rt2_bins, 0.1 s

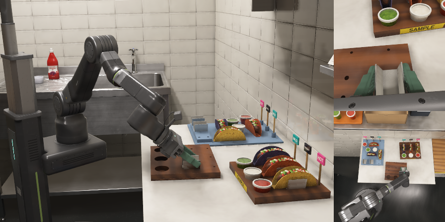R 135 -760 47, 62 -45 -65, -59 -81 0, 44. Base. Camera -702 -1663 561, 60 75 -27, 78 -63 -2

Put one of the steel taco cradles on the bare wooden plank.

0 128 128 128 128 128 128 111 128 128 128
